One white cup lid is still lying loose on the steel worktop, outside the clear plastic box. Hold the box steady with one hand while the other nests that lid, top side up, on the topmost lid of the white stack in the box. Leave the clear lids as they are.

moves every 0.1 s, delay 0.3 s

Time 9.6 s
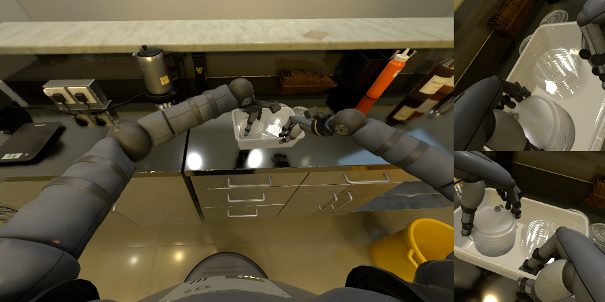C551 R552612358453588498494499600003t515534624i520550625m504553624r487553622l471552610e628572272 L527612375500600499449499414096t515510624i521397625m504396625r487399622l473401605e443571317

Rt502509497m500499500 L499498500t500501500
Rt501503499i500499500r499500500 L499489500
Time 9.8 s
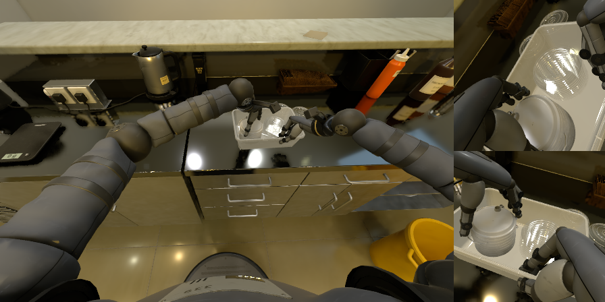C551 R552612358453588498494499600003t515534624i520550625m504553624r488553622l471551610e628572272 L527612375500600499449499414096t515511623i521399626m504394625r487395622l472396603e443572317

Rt500499500i500501500m500501500r500501500l500501500 L499478500
Rt500498500i500503501m500503500r500503500l500503500 L498465498
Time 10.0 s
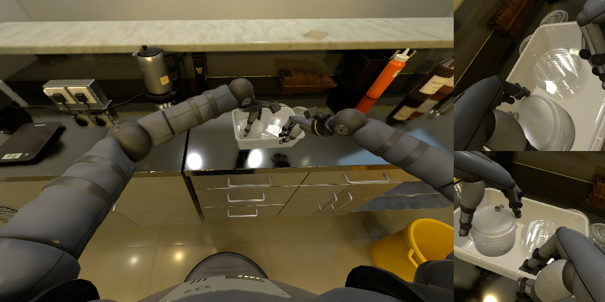C551 R552612358453588498494499600003t515534624i520550625m504553624r488553622l471551610e628572272 L526611375500600499449499414096t515512623i521395624m504393625r487393622l472395602e443571317

Rt500497500i500504501m500504500r500504500 L495456495
Rt500497500i500508502m500505500r500505500l500505500 L486456489e485477504
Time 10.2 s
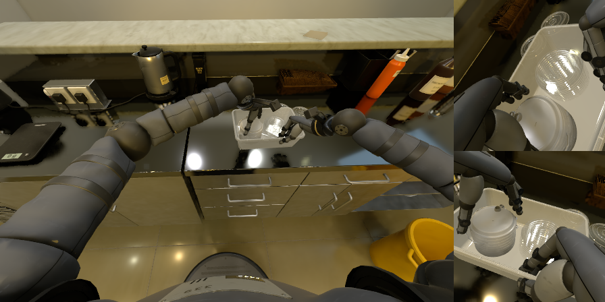C551 R552612357453588498494499600004t515532624i520551626m504553624r487553622l471552610e628572272 L526607375500600499449499414096t515512623i521394624m504393625r487393622l472395602e443569317

Rt500490500i500518500m500512501r500512500l501519500 L477463482
Rt500483500i500523500m500519501r500515500l501525499 L469470477
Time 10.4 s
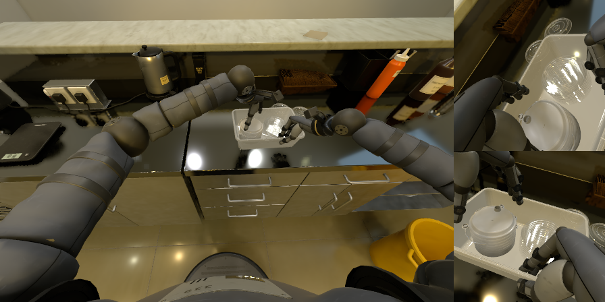C551 R552613357453588497494500600009t515530624i520552626m504556624r487556622l471554610e628572272 L525595374500600499449499414096t515512623i521394624m504393625r487393622l472395602e442565318

Rt500487500i500519499m500517501r500518500l501520499 L466475475
Rt500494500i501511499m500511500l501510499 L469481477
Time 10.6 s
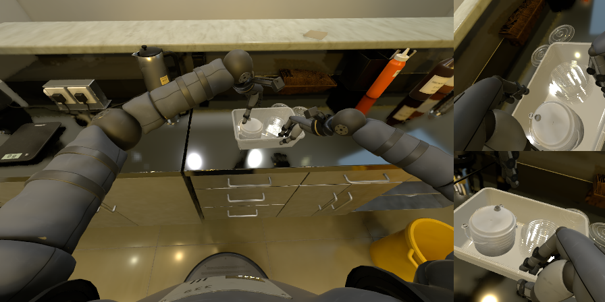C551 R552613357453588497494500600017t515528624i520558628m504560624r488560622l471560610e628572272 L521590371500600500449500414096t515512623i521394624m504393625r487393622l472395602e436561318

R500498500 L475485480
R500491500 L482489485
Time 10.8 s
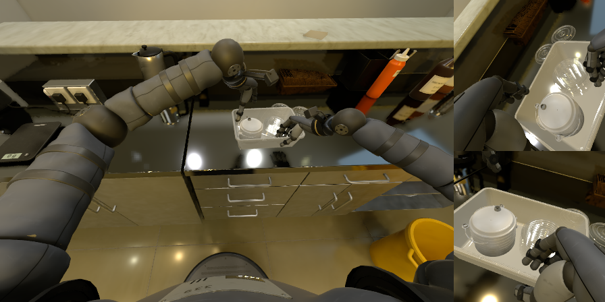C551 R552612357453588497494500600042t515517625i520573627m504573625r487572622l472577609e628572272 L514584366500600500449500414096t515512623i521394624m504393625r487393622l472395602e429560318

R500482500 L488492491
R500470499 L493496495
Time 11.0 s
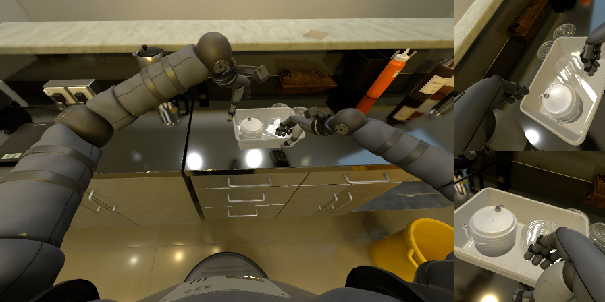C551 R552612358453588497494500600047t515516625i521577626m504577625r487578622l472580609e628572272 L508581362500600500449500414096t515512623i521394624m504393625r487393622l472395602e423559317

R500462497
R500459492
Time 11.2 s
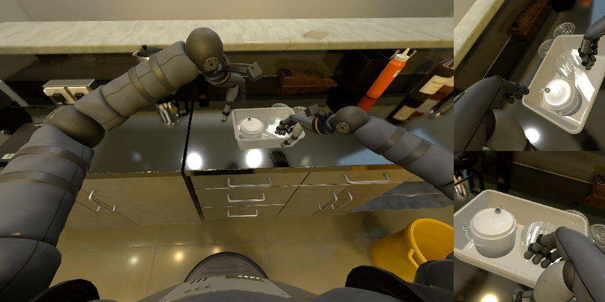C551 R552609358453588497494500600047t515516625i521577626m504577625r487578622l472580609e628571272 L505579360500600500449500414096t515512623i521394624m504393625r487393622l472395602e421559316

R501461488
R502468485
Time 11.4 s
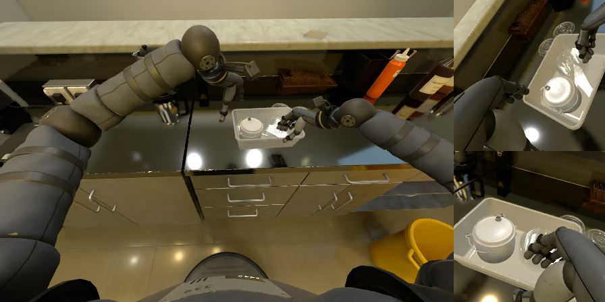C551 R552601357453588497494500600047t515516625i521577626m504578625r487578622l472580609e629569273 L504578359500600500449499414096t515512623i521394624m504393625r487393622l472395602e420559316

R501476484
R500483487
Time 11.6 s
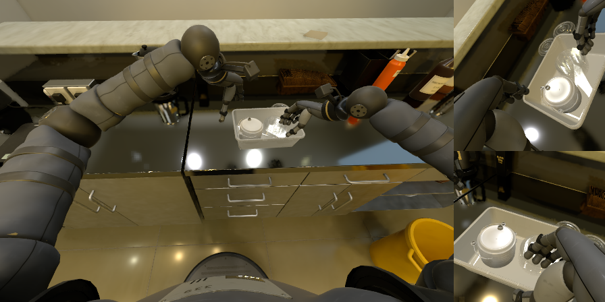C551 R552590354453588498494499600047t515516625i521577626m504578625r487578622l472580609e630566272 L504578359500600499449499414096t515512623i521394624m504393625r487393622l472395602e420559316

R500488491
R500494496
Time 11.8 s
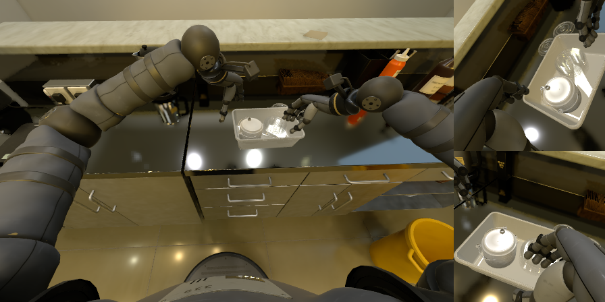C551 R552587351453588498494499600047t515516625i521577626m504578625r487578622l472580609e631564270 L504578359500600499449499414096t515512623i521394624m504393625r487393622l472395602e420559316

R501498499
hold
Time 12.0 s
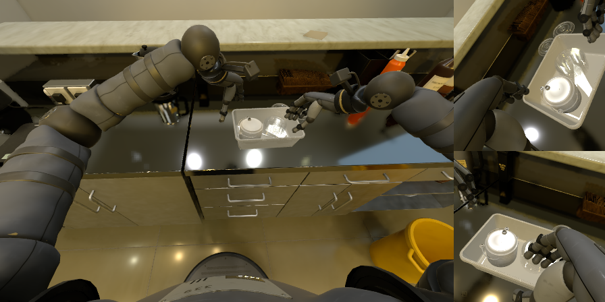C551 R552584349453588497494500600047t515516625i521577626m504578625r487578622l472580609e631563269 L504578359500600499449499414096t515512623i521394624m504393625r487393622l472395602e420559316

hold
hold
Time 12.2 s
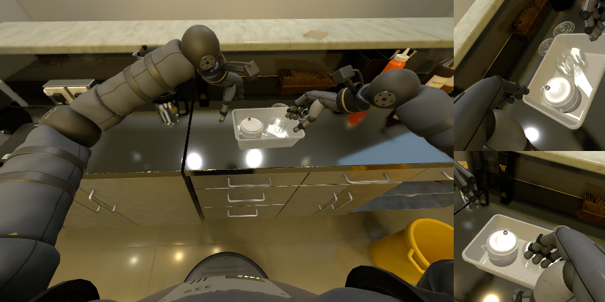C551 R553584349453588497494500600047t515516625i521577626m504578625r487578622l472580609e631563269 L504578359500600499449499414096t515512623i521394624m504393625r487393622l472395602e420559316

L500500500
hold
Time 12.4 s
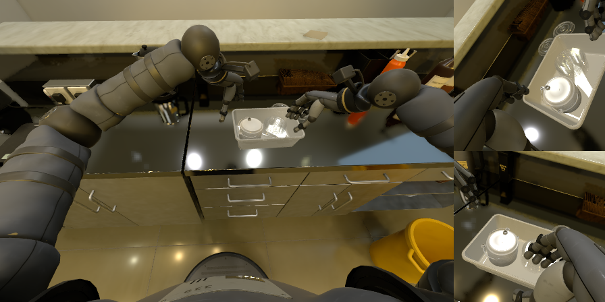C551 R553584349453588497494500600047t515516625i521577626m504578625r487578622l472580609e631563269 L504578359500600499449499414096t515512623i521394624m504393625r487393622l472395602e420559316

hold
hold
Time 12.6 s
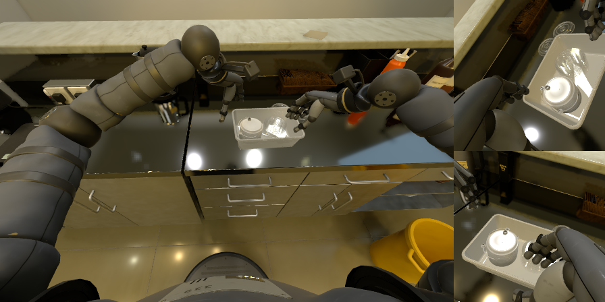C551 R553584349453588497494500600047t515516625i521577626m504578625r487578622l472580609e631563269 L505578359500600499449499414096t515512623i521394624m504393625r487393622l472395602e420559316

hold
hold
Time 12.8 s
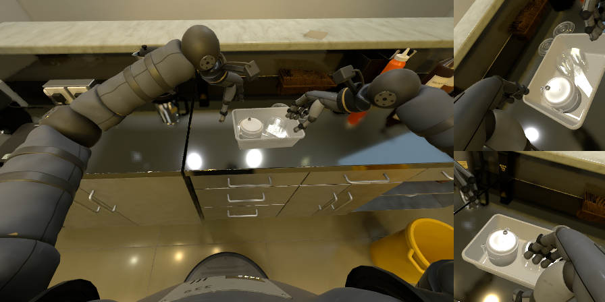C551 R553584349453588497494500600047t515516625i521577626m504578625r487578622l472580609e631563269 L505579359500600499449499414096t515512623i521394624m504393625r487393622l472395602e420559316

hold
hold
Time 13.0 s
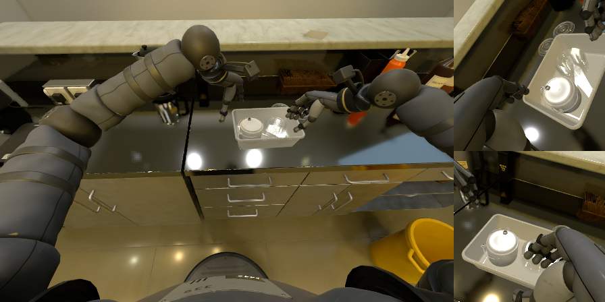C551 R553584349453588497494500600047t515516625i521577626m504578625r487578622l472580609e631563269 L505579359500600499449499414096t515512623i521394624m504393625r487393622l472395602e420559316

hold
hold
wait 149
done
